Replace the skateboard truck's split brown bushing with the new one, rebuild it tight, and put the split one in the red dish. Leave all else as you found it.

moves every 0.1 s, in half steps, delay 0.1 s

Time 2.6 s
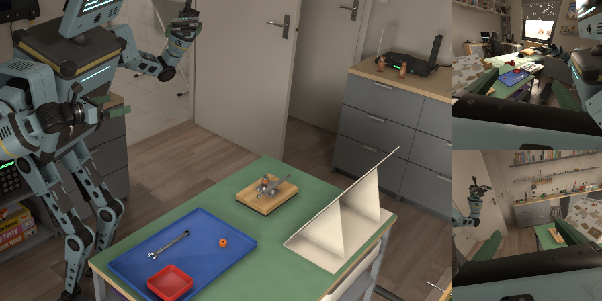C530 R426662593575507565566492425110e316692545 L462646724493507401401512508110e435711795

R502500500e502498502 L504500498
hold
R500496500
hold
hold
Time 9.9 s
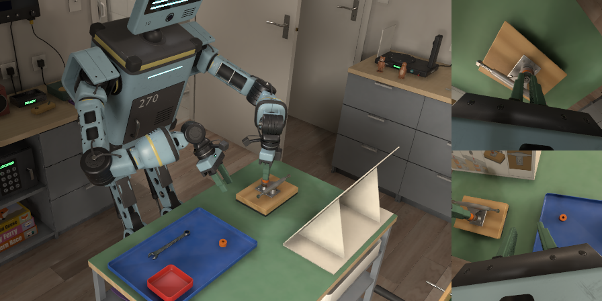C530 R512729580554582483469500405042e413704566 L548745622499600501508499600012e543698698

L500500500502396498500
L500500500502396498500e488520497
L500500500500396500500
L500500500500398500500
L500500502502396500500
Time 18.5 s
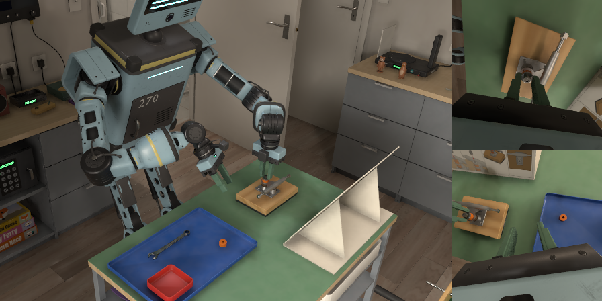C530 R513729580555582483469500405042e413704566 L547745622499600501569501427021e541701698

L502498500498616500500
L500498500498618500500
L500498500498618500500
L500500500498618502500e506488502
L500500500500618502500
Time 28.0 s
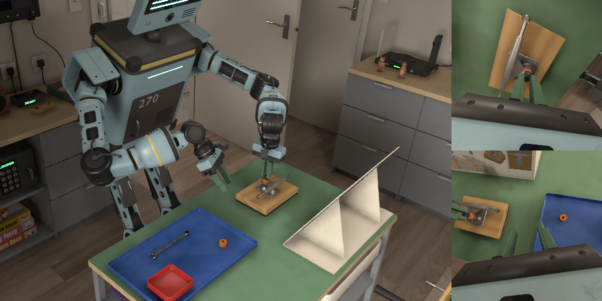C530 R512729580555582483469500405042e413704566 L548744622500600501405499532012e547690699

L500500500500382500500
L500502500502382500500
L500502500502382500500e490520498
L500502500502382498500
L500502500502382498500
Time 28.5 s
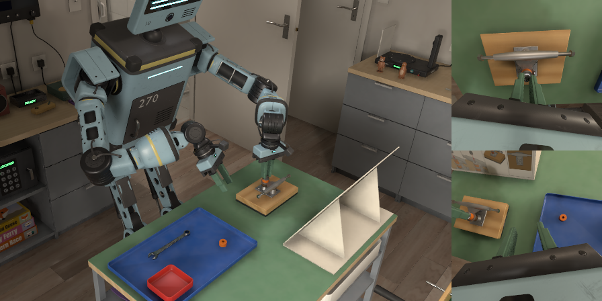C530 R512729580555582483469500405042e412704566 L548744622499600501431500428012e545694698

L500502500502382500500
L500502500502382500500
L500502500502382500500
L500502500502384498500
L500502500502382498500
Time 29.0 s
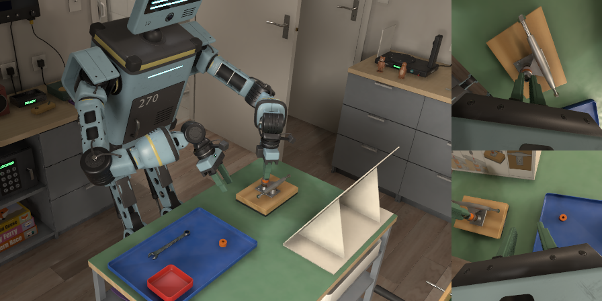C530 R512729580555582483469500405042e413704566 L548744622499600501535501406012e543699698

L500502500502382500500
L500502500502390500500e484526495
L500502502502432500500
hold
hold
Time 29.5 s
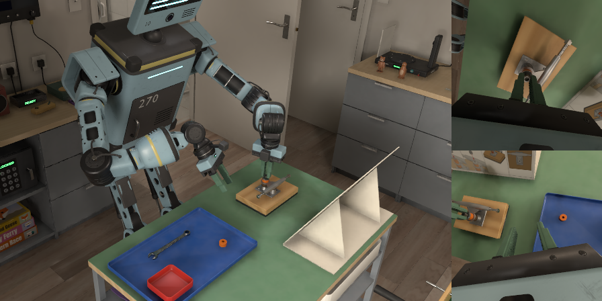C530 R512729580555582483469500405042e413704566 L548744622499600501589501455012e540703697

L500502500500500500500
hold
L500502500500506500510
L500502500500534500509
L500502500500566500500
L500498500498594500500
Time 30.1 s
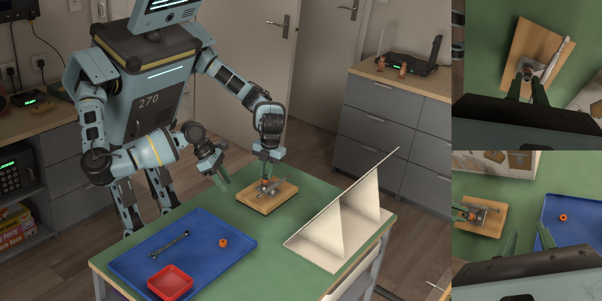C530 R513729580555582483469500405042e413704566 L548744622499600501575501434021e541702697

L500498500498610502500
L500498500500616500500
L500500500498618500500
L500500500498618502500
L502500500498618502500
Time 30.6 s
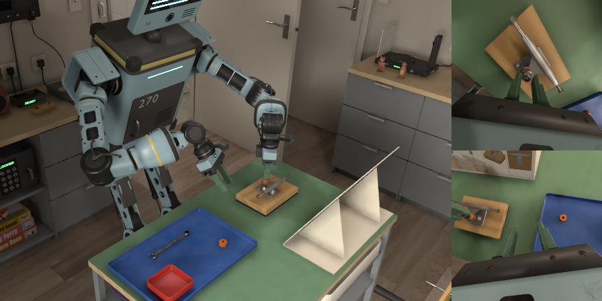C530 R512729580555582483469500405042e413704566 L547744622499600501487501401021e543697698

L500500500498618500500
L500498498498618500500
L500498500500618500500
L500500500498618500500
L500500500498618502500
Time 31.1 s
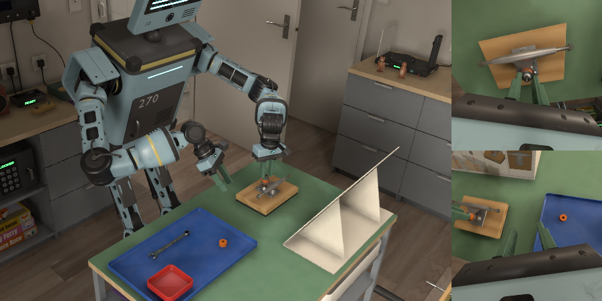C530 R512729580555582483469500405042e413704566 L548744622500600501402500479021e546691699

L500500500500618502500
L500500500500618500500
L500500500498618500500
L502498500498616502500
L500500500500618502500
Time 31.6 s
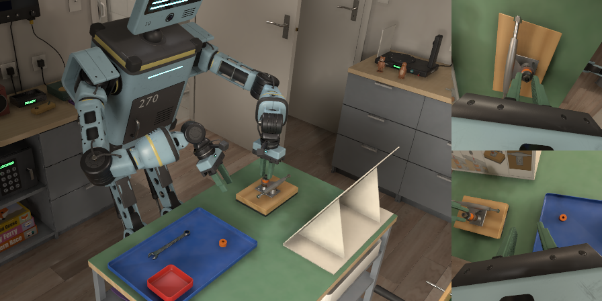C530 R512729580555582483469500405042e413704566 L548744622499600501438499579021e547687699

L500500500498618500500
L500500498498618500500
L500500500500618500500
L498500500500618502500
L500498500498618502500
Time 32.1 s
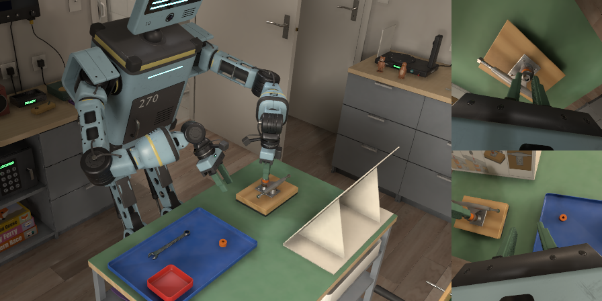C530 R512729580555582483469500405042e413704566 L548744622499600501544499590021e548684699

L500500500498610500500
L500500500500568500500
hold
hold
L500500500500500500500
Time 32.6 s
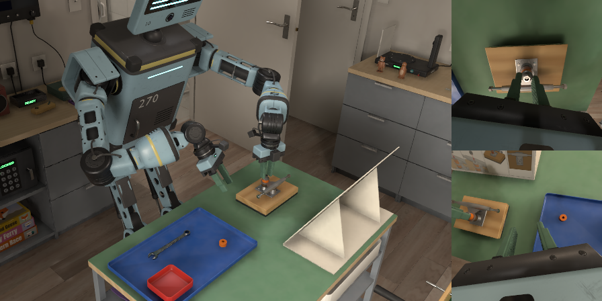C530 R512729580555582483469500405042e413704566 L548744622499600501584500555021e548683699

hold
L500500500500494500485
L500500500500466500500
L500500500500434500500
L500500500500406500500
L500500500502390500500
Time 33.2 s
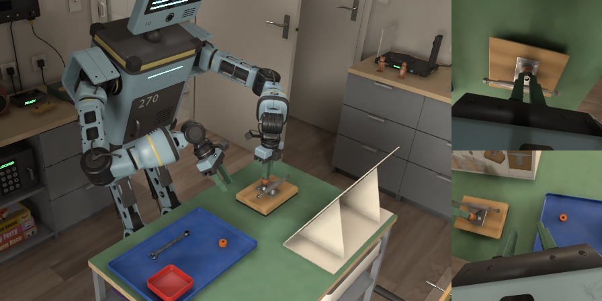C530 R512729580555582483469500405042e413704566 L548744622499600500551500586012e548684699

L500500500502384500500
L500500500502382498500
L500500500502382498500e494518500
L500500500500382500500
L500500500500382500500
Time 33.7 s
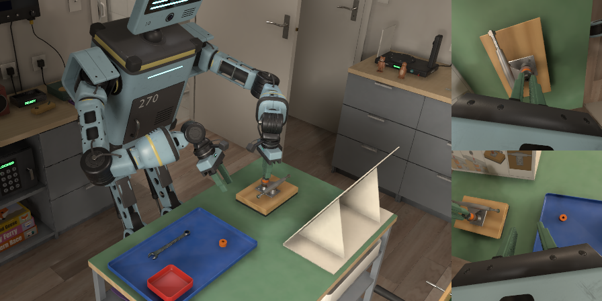C530 R513729580555582483469500405042e413704566 L548744622499600501445499583012e547688699

L500500500502382500500
L500500500502382500500
L500502500500384500500
L500502500500382498500
L500502500502382498500
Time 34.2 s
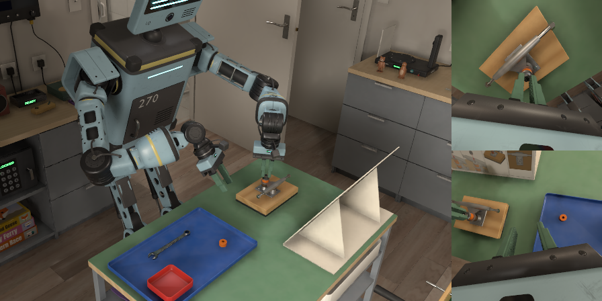C530 R512729580555582483469500405042e413704566 L548744622499600500401499487012e546691699

L500502500502382500500
L500502500502382500500
L500502500502384500500
L500502500502382500500
L500502500502382500500
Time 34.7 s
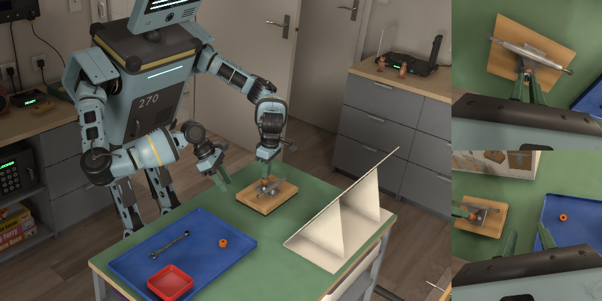C530 R512729580555582483469500405042e413704566 L548744622499600500469500405012e544695699

L500502500502382500500
L500502500502382498500e486524495
L500502500502382498500
L500502502502382500500
L500502500502390500500
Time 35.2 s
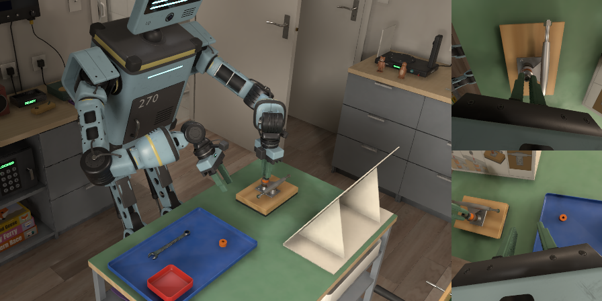C530 R512729580555582483469500405042e413704566 L548744622499600500572501430012e541701698

L500502502502432500500
L500502502500476500500
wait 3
L500500502
L500496502
L500494502
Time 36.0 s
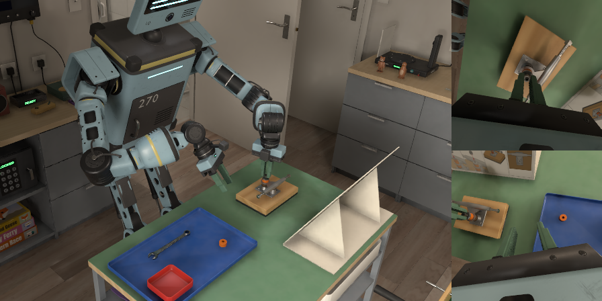C530 R512729580555582483469500405042e413704566 L548744622499600500590501455012e540702697

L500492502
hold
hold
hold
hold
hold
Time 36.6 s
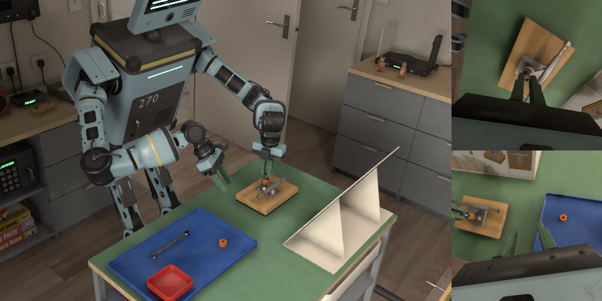C530 R512729580555582483469500405042e413704566 L548743622499600500589501455012e541702697

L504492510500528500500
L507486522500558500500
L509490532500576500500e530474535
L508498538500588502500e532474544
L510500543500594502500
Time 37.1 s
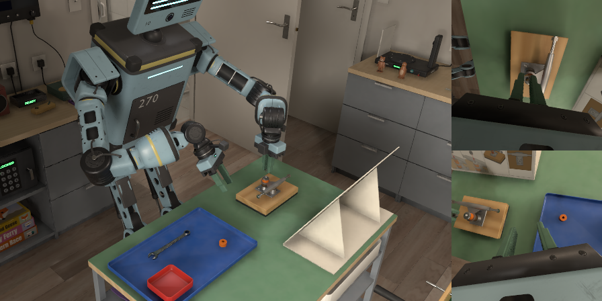C530 R512729580555582483469500405042e413704566 L549741629500600501553501415013e546697704

L510504543498594502500
L510512539498594500500
L508520534500596500500
L507530526500596500500
L505536518500594500500
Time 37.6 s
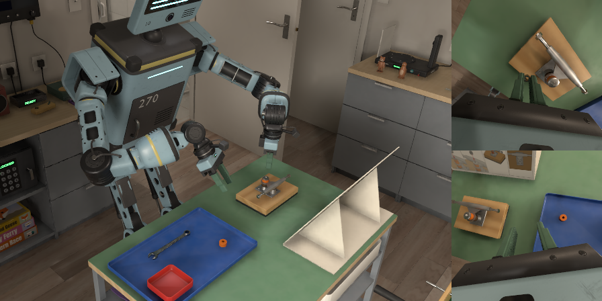C530 R512729580555582483469500405042e413704566 L551744638500600501475501403012e550696714

L503540514500594502500
L502540510498592502500
L502538506498584500500
L502532504498570500500
L502526504500544500500
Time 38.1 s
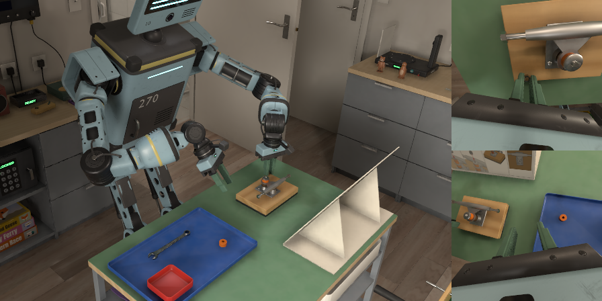C530 R512729580555582483469500405042e413704566 L552755641499600501409499460012e551697718

L500520502500520500500
hold
L500502500500502500500
hold
hold
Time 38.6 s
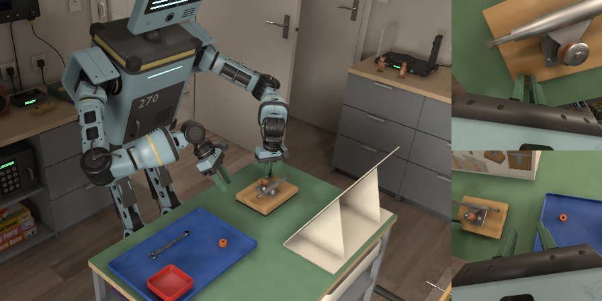C530 R512729580555582483469500405042e413704566 L552758642499600501405499468012e550698718

L500500500500500500540
L500494500500500500540
L500472500500500500540
L500450498498504500540
L498434490494526504535
L497430478486552509500
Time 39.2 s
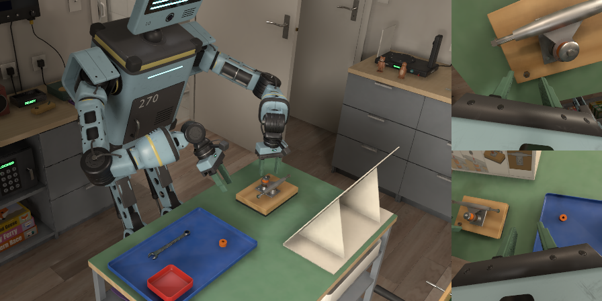C530 R512729580555582483469500405042e413704566 L552750641499600500404499472067e552694718

L496452458471570515500
L495478442457578520500
L495494436449578518500
L497498436445572513500
L495500442447558510500
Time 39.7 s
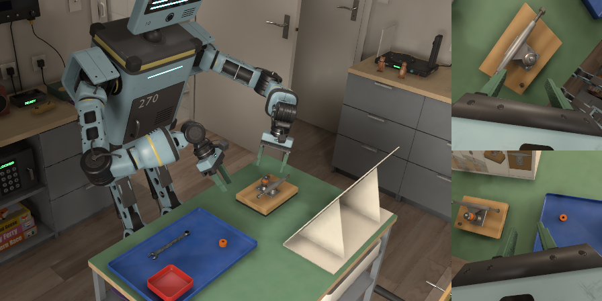C530 R512729580555582483469500405042e413704566 L551741629479595476407488534080e552694719

L496500452454544508500
L499500472472524503500
L498500490490508500500
hold
L500500500
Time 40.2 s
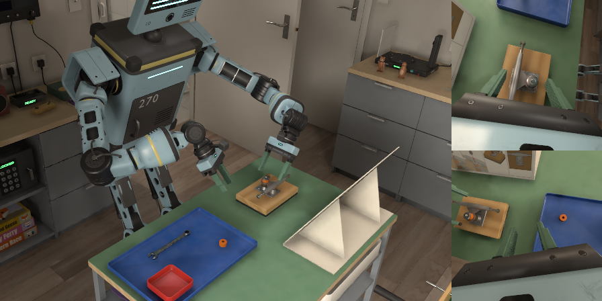C530 R513729580555582483469500405042e413704566 L550741619462582457425500566080e549699716

hold
hold
L498524500500500502500
L496548498
L496552498
L500538498
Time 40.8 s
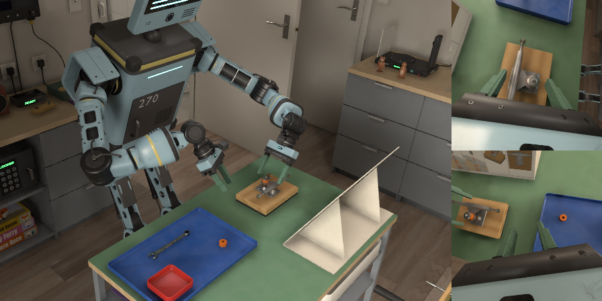C530 R512729580555582483469500405042e413704566 L550748619462582457425499566080e548702716

L500522500
hold
hold
hold
hold
L500500500500498500474
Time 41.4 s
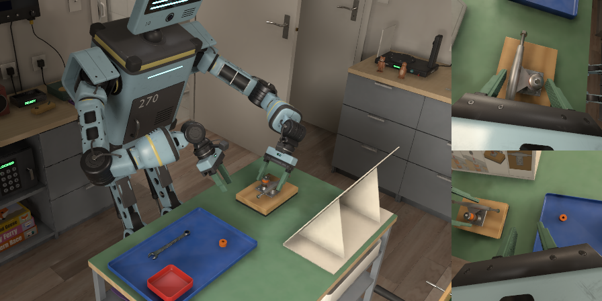C530 R512729580555582483469500405042e413704566 L550752619462582457425499566080e547703715

hold
hold
hold
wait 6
L500494500
L500482500
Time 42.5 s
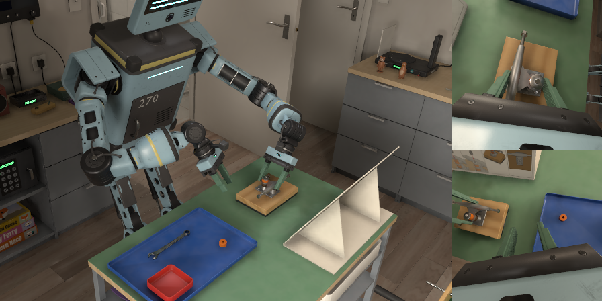C530 R512729580555582483469500405042e413704566 L550752619462582457424499565065e547703716

R511500517500498500500 L500464500
R530504545498494500500 L500448500
R547508572498490500500 L513448515
R556506587500488500500 L536462542
R560508593500486500500 L553480563
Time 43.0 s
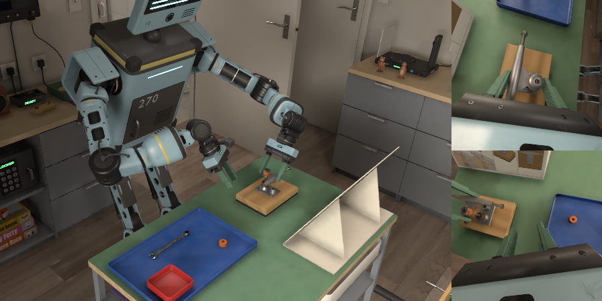C530 R518730589555582485473500404042e420705569 L551742620462582457424499565065e549699717

R560508593500486500500 L563492571
R560510591500488500500 L565498575
R558510587500488500500 L566500577
R555518575500490500500 L559500569
R552534554500492500500 L546500554
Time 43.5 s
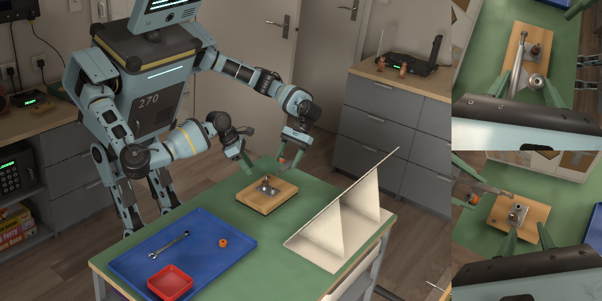C530 R535733614556582492485500401042e440707582 L567740639462582457424499565065e552696731

R545544532500494498500 L528500533
R533546512 L511498513
R520536501
R508516500
hold
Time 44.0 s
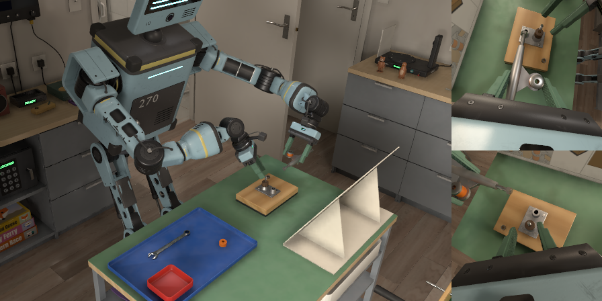C530 R546743622557582494490500401042e447709591 L574740647462582457424499565065e553695735

hold
hold
hold
hold
R512512493
R523524487502500500500
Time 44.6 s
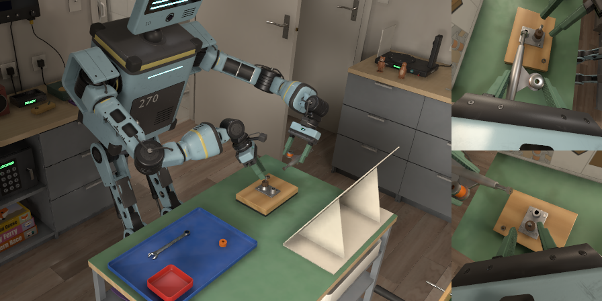C530 R547744621557582494490500401042e447709592 L574740647462582457424499565065e553695735

R519526489
R510524494
R504522500
R500520500
hold
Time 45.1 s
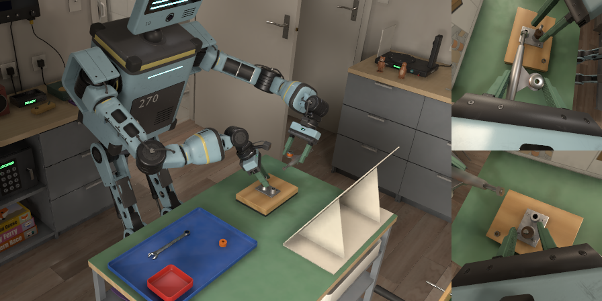C530 R550751620557582495490501401042e448711594 L574740647462582457424499565065e553695735

hold
R500500500
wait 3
R500500500500500500471
hold
hold
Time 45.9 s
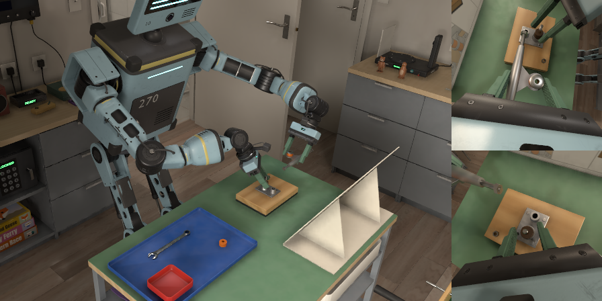C530 R550752620557582495490501401028e448711594 L574740647462582457424499565065e553695735

hold
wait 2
R500492500
R500478500
R500460498
R500444498
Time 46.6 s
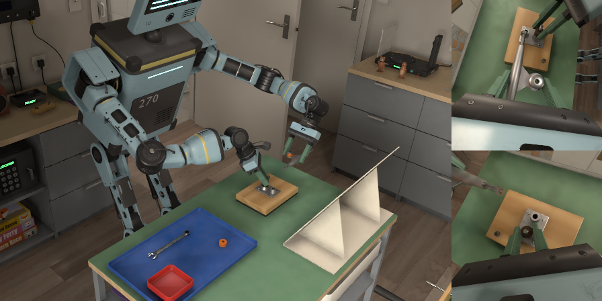C530 R550748620557582495490501401024e448709593 L574740647462582457424499565065e553695735

R491442486500504502500
R476452461500510500500
R461474438500514500500
R450498422500518500500
R444510415500522500500
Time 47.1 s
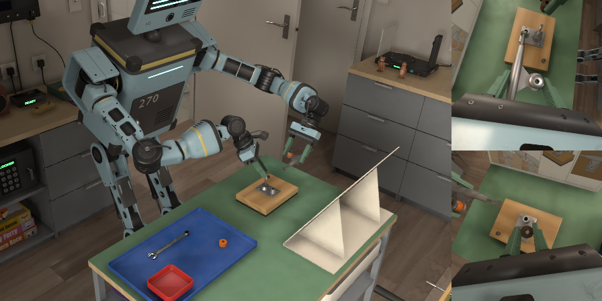C530 R544737610556582490481501402024e442707584 L574740647462582457424499565065e553695735

R442514413500522502500
R444512415500522502500
R444512413500522500500e440500461
R444514413500522500500
R442512413500522500500
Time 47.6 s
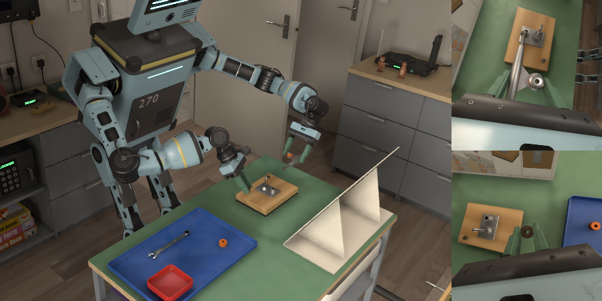C530 R528740586553582478461501408024e425708574 L574740647462582457424499565065e553695735

R442512413500522500500
R442514413500522502500
R444512413498522502500
R444512415498522500500
R446516417500520500500
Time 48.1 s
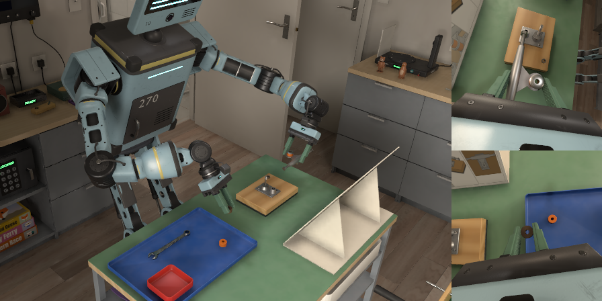C530 R512743562547582467443500418024e410708568 L574740647462582457424499565065e553695735

R449524426500518500500
R457534436500514500500
R462546446500510500500
R472552457500506500500
R479548469
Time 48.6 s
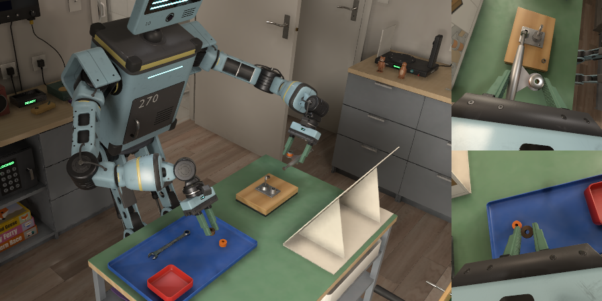C530 R499753544542582462432500426024e399709567 L574740647462582457424499565065e553695735

R487534483
R494516494
hold
hold
hold
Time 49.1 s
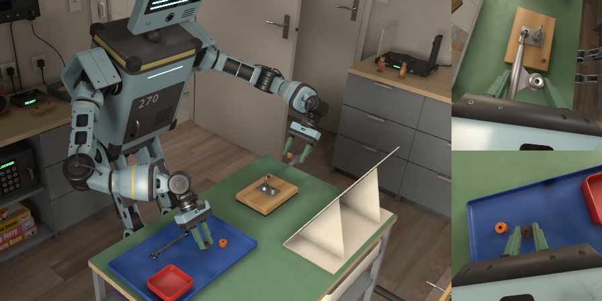C530 R497759540542582461432500427024e398710567 L574740647462582457424499565065e553695735

hold
R500502502
R500506502
R500510500
R500510500
R500510500
R500510500
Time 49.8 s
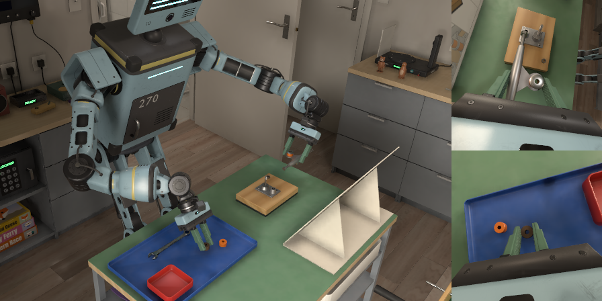C530 R497761540542582461432500427024e398711568 L574740647462582457424499565065e553695735

R500510500
R500510500
R500510500
R500510500e502498498
R498500500
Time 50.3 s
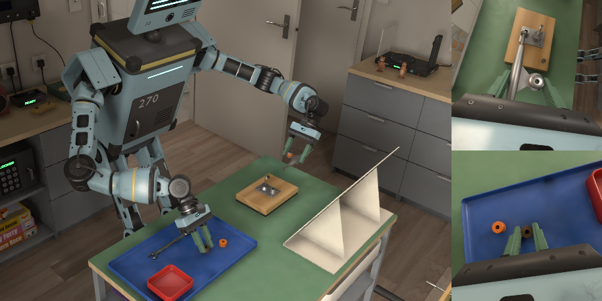C530 R497762540542582461432500427024e398711568 L574740647462582457424499565065e553695735

hold
hold
R500500500
hold
hold
R500500500500500500516
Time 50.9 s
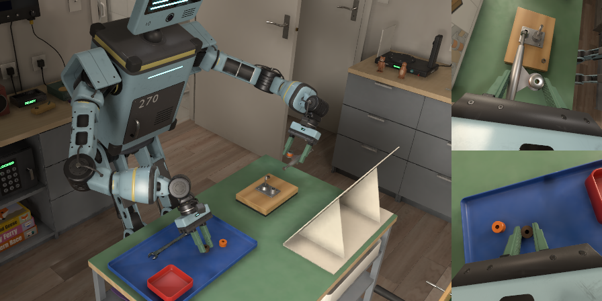C530 R497762540542582461432500427024e398711568 L574740647462582457424499565065e553695735

hold
hold
hold
R504486502
R512462507500498500500
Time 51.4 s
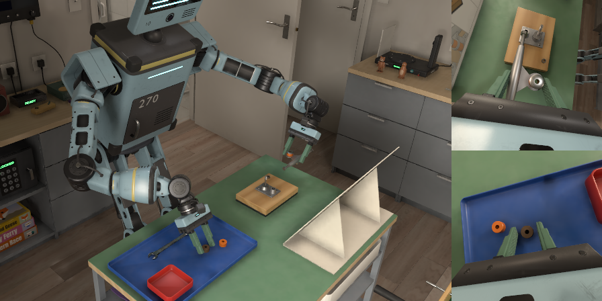C530 R497762540542582461432500427040e398711568 L574740647462582457424499565065e553695735

R535456518500494500500
R563476531500488500500
R567502533500486500500
R545518522
R522526511500496500500
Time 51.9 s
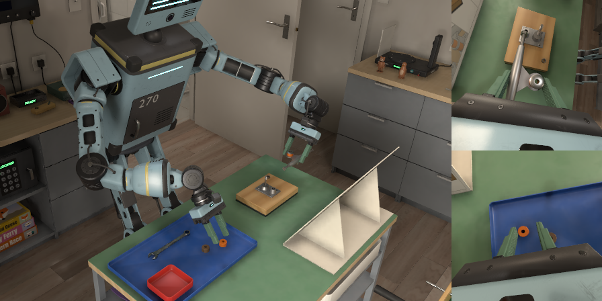C530 R510757547545582465438500421040e407710568 L574740647462582457424499565065e553695735

R506530504
R500524500
hold
R498502500
hold
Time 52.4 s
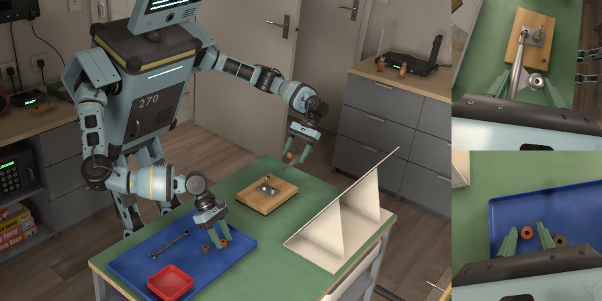C530 R511762547545582465439500421040e410713570 L574740647462582457424499565065e553695735

hold
R500500500
hold
hold
R500500500500500500473
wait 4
